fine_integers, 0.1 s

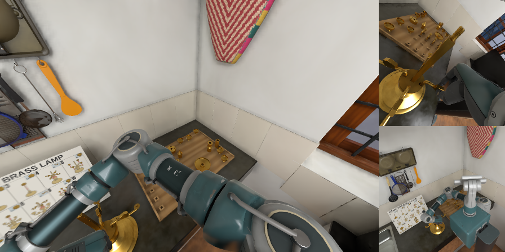R 339 99 170, -2 -3 -100, -4 -100 3, 0, tips 15 34 124, 16 54 126, 7 45 63, -10 43 56, -22 42 51. Base. Head -40 38. Camera 120 -56 702, 60 -51 -62, -64 -77 0
33851,9907,17001,31077,-608,-333,42,1524,3411,12375,1632,5362,12558,654,4545,6303,-1027,4313,5587,-2201,4189,5123,0,0,0,-6975,6608

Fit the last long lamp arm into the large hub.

33786,9639,16575,31082,-602,-304,0,1700,4839,11870,1940,3846,11874,653,4455,6353,-1063,4271,5546,-2148,4146,5173,-20,11,1,-6975,6609
